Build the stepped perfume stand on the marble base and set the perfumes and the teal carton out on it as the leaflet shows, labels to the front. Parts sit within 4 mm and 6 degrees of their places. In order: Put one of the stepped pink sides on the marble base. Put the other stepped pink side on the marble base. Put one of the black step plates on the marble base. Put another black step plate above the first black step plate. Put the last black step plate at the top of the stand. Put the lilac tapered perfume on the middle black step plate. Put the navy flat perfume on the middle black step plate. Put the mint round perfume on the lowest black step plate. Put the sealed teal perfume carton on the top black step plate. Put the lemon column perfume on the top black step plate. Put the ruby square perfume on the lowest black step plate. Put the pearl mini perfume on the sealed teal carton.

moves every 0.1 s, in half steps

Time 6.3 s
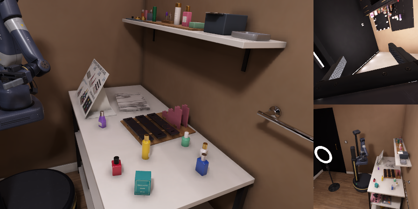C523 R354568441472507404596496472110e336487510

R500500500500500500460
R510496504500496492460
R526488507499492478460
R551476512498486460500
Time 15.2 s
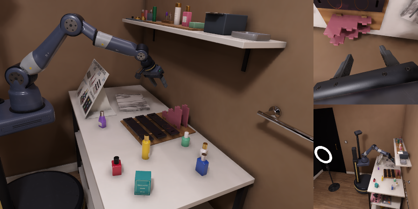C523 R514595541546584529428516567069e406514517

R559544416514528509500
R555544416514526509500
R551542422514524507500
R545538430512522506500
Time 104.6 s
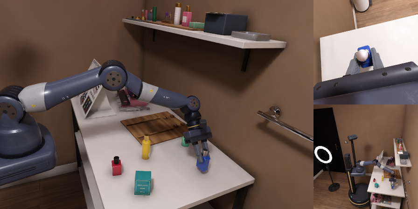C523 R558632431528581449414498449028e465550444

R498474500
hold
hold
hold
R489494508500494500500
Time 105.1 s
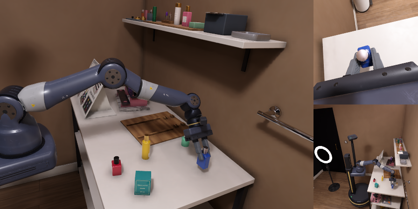C523 R558630431529581449414498449028e465548444

R481492521500486500500
R466486540500476498500
R451484559500466500500
R438478574500456500500
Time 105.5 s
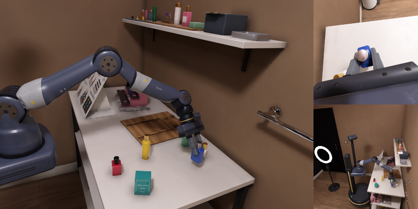C523 R552628439537581455424498435028e459536446

R429478585500450500500
R423476592500446502500
R421476597500444502500
R422474599502444502500
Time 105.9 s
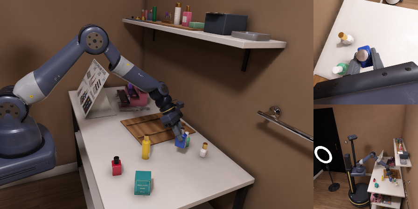C523 R536623459552581473456498410028e445518451

R424474598502444502500
R426474600500444500500
R427472604500442500500
R429470606500442500500
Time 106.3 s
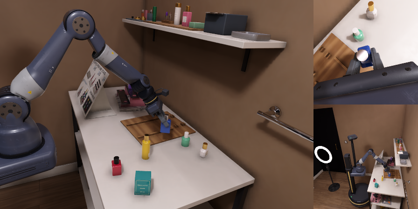C523 R520617480558582497497499400028e433508453

R429468608500442500500
R433468607500444500500
R437468606500446502500
R444470601502448502500
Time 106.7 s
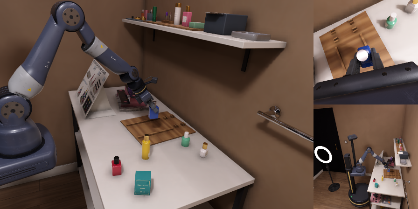C523 R505611503553582521538499408028e423503456

R446472599502450500500
R447472603502448500500
R445474607500446502500
R446476613500444502500
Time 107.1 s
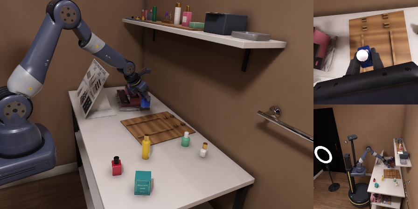C523 R493606525541582540570500429028e419502459

R443478619502442500500
R445484619502442500500
R446488621502442502500
R448490623502442502500
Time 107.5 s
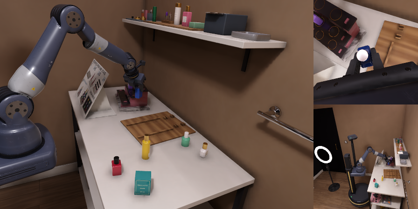C523 R481603551520582553593501464028e420507467

R450492620502442500500
R451494618502442500500
R453496614502444502500
R460500600502450502500
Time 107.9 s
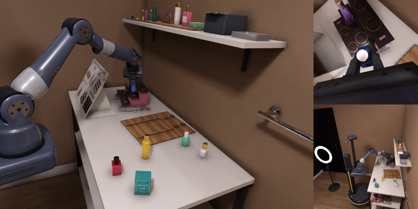C523 R470603576496582557600501505028e424520481

R466504587502458502500
R475508567502472500500
R484512549502484500500
R492518534
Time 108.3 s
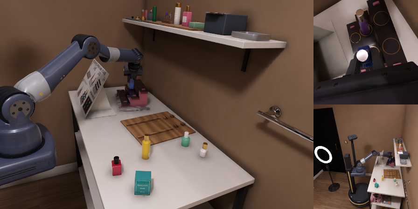C523 R465605591483582555596502527028e427535491

R497524521
R501516508
hold
R502496498
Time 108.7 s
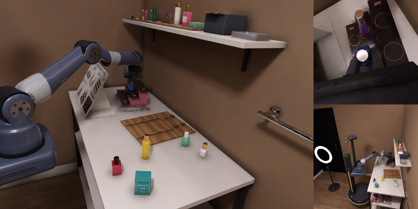C523 R464609595482582555596502528028e428540494

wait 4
R499496496
hold
hold
hold
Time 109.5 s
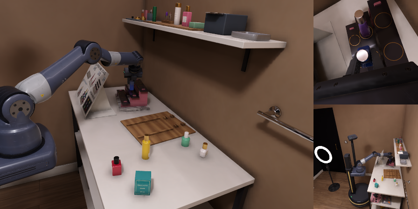C523 R464609595483582555596502528028e428540494

R502498498
R504502497
R506506497500498500500
R506508497
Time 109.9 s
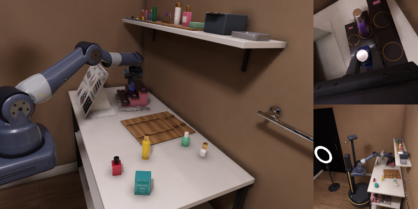C523 R465610595482582555596502529028e428542494

R506506499
R506504499
R506506499
R506508499
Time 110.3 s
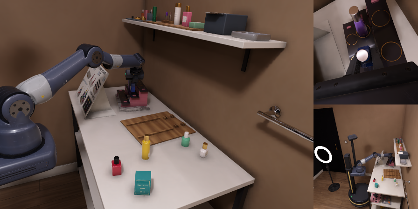C523 R467612595482582555596502529028e429544495

R504506499
R502506498
R500508498
R500510498
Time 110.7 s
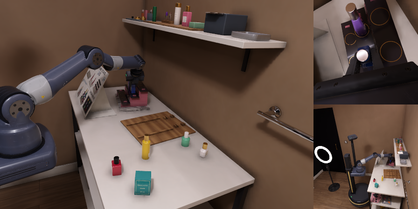C523 R467615595482582555596502529028e430546495

R499506496
hold
R500496498
hold
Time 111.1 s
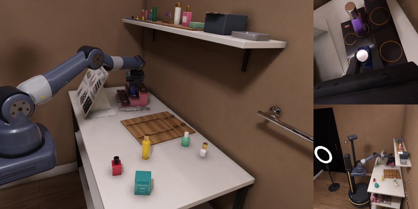C523 R467615595482582555596502529028e430546495

hold
hold
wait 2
R499498496500500500510
R499498496500500500505
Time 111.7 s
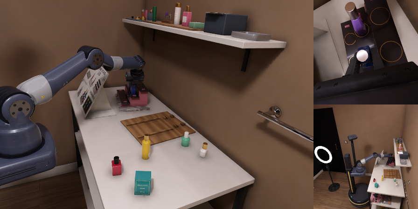C523 R467615595482582555596502529034e430546495

hold
hold
R501494494
R504482485
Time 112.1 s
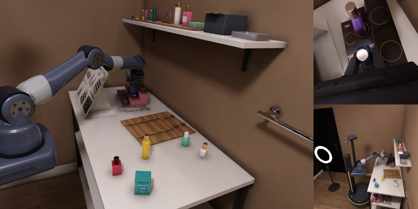C523 R467615595482582554596502529033e430546495

R506466475
R508450464
R510444462
R509452468
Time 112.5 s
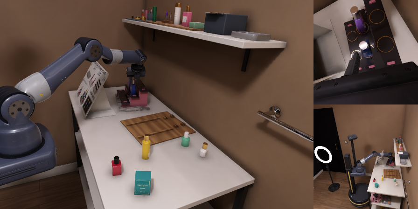C523 R470604588482582555596502529033e430537490

R506470477
R502486487
R499494496
hold
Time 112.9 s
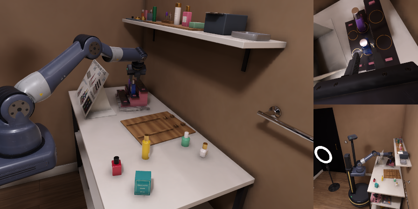C523 R470602586482582555596502529033e429534488

hold
R509502484501500494535
R525506467501500484500
R545512444499500472500
R562518422495502460500
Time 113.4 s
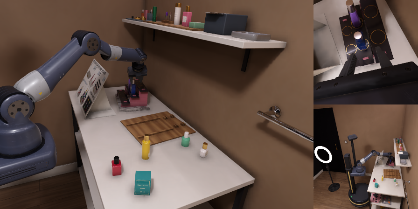C523 R475604580491583555595491529055e429528484

R574524408490502455500
R578526401484500454500
R578526397477500459500
R577524395471500462500
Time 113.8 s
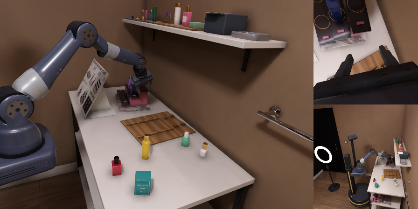C523 R492609560519587546588464532068e428519477

R577524395468498467500
R575526396465498474500
R575528394462498480500
R573528392459496485500
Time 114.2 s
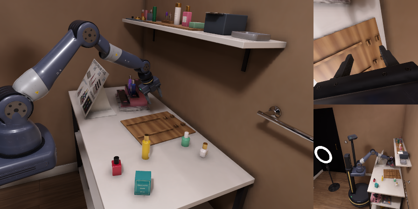C523 R508615537536590524578457545068e432519473

R571526392460496491500
R571524394461496497500
R569526395462496502500
R567526395463494508500
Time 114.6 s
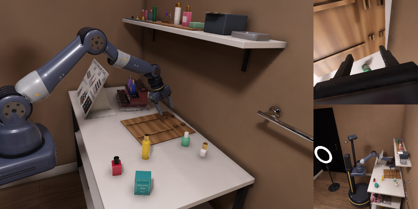C523 R522620518538592503575467557068e441526470

R565526395468494514500
R564524398472494517500
R561524404477492518500
R553522416481492519500
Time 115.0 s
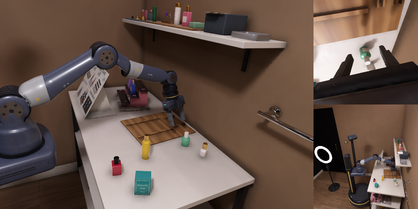C523 R538626494526595482573493567068e453539465

R538516439488496514500
R522508462493498509500
R509502482
hold
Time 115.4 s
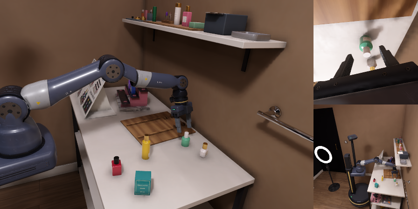C523 R543629484519595477572503569068e458549463

hold
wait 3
R498498500
R498498502
hold
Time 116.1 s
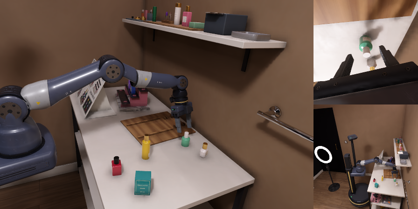C523 R544629485519595476572503569068e458549463

hold
hold
R501516494500496500500
R503532491500494500500
R504542489500494500500
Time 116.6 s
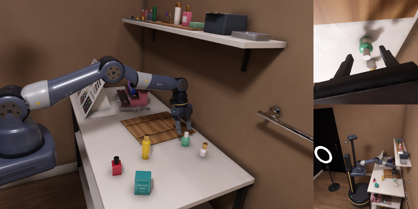C523 R544633484519595477571503571068e459551463

R507540491
R506542489
R508540488
R506534489
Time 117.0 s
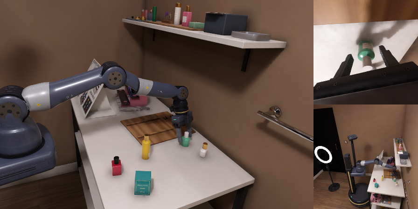C523 R545642482520595477569503572068e461556462

R507528491
R503514495
hold
R498498500
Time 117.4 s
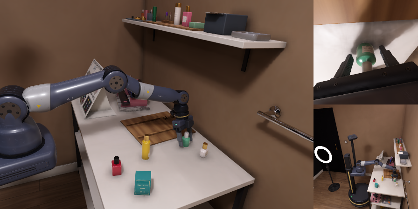C523 R546646481520595477569503572068e462559462

hold
R498500498500500500460
R498500498500500500460
R500498498500500500460
R500498500500500500460
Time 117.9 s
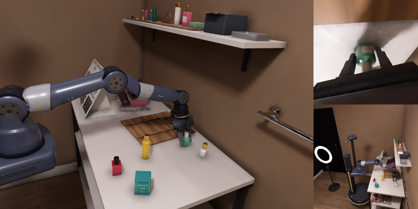C523 R547646481520595477569503572046e462560462

R498498500502500500460
R498498500502500500460
R498496498500500500490
R498480498498500500490
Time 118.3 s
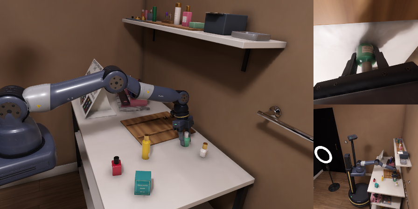C523 R546646481520595477570503572041e462559461

R500462498500500500490
R500454498
R498460498
R498474500
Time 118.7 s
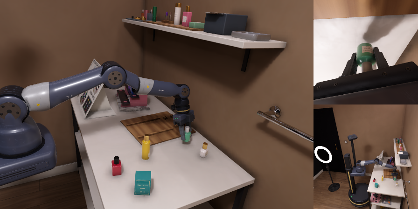C523 R546638481520595478569503572041e461555461

hold
hold
hold
R498496498
R498488498e500490500
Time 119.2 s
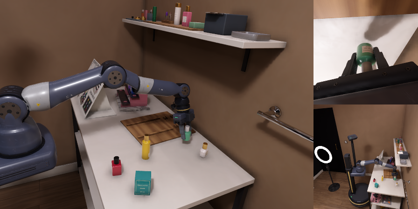C523 R546637481520595478570503572041e461554461

R500472498e500476500
R500458498e500462500
R498448498e500454500
R498444498e498452500
